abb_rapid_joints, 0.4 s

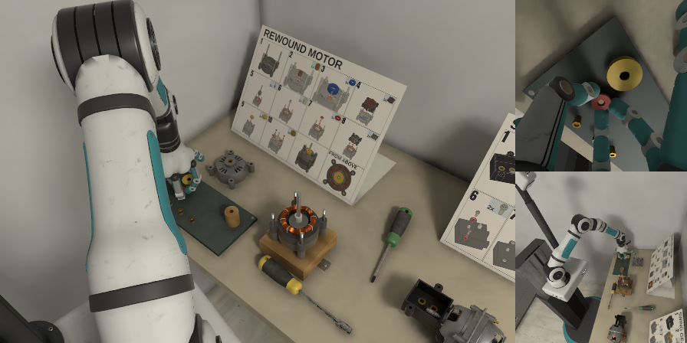R joints -64 50 91 0 38 144, 314 524 25, 0 0 -100, 18 -98 0, 18, tips 0 -16 147, 101 -33 138, 10 14 146, -10 14 146, -97 -31 142. Torso joints 688. Base. Camera 70 -178 817, 39 57 -73, 79 -61 -6
MoveAbsJ [-64.1,50.3,91.2,0.1,38.2,143.7], vmax, fine, tool0;
g_MoveTo 17.6;
Set_thumb [0.0,-16.3,146.6];
Set_index [101.0,-32.8,138.1];
Set_middle [9.7,13.8,146.1];
Set_ring [-9.7,14.2,146.1];
Set_little [-96.8,-31.2,142.1];
Set_torso [688.0];
Set_base [0.0,0.0,0.0];

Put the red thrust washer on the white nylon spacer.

MoveAbsJ [-63.6,44.5,93.6,0.1,41.6,143.3], vmax, fine, tool0;
g_MoveTo 2.7;
Set_thumb [0.0,-9.2,142.6];
Set_index [91.8,-29.6,143.4];
Set_middle [6.7,8.8,143.5];
Set_ring [-6.7,9.4,143.5];
Set_little [-99.6,-32.2,140.2];
